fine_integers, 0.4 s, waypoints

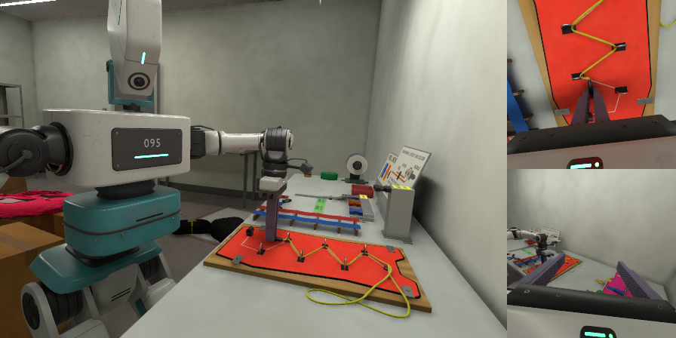R 321 -396 1178, 71 69 -12, 69 -72 -3, 128. L 388 199 835, 0 0 -100, 26 -97 0, 11. Base. Camera 730 -454 1131, -52 84 -16, 84 54 5
32071,-39620,117754,-18861,-7311,-16584,12800,38803,19925,83485,-31146,-4087,47,1057,0,0,0

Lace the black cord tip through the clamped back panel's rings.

32092,-39649,117731,-18854,-7306,-16583,12800,42175,13021,83403,-31166,-4036,18,0,49,-48,-3
